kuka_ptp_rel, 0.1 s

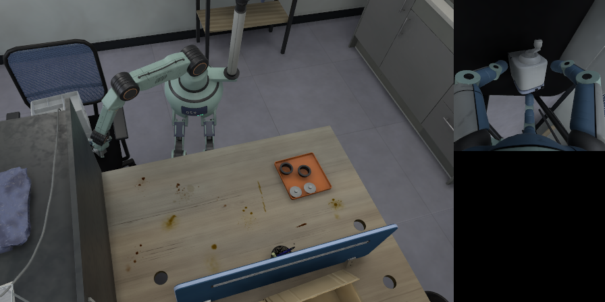R joints 58 73 77 144 -28 -37, 132 -542 518, -36 -23 -90, -90 -17 40, 80, tips 0 -49 146, 42 24 146, -41 24 146. Torso joints 166. Base. Camera 1373 5 2262, -56 9 -82, 6 100 6

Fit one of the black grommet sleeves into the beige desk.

PTP_REL {A1 0.07, A2 -2.18, A3 1.59, A4 0.62, A5 -0.47, A6 -0.77}
GRIP(80.1)
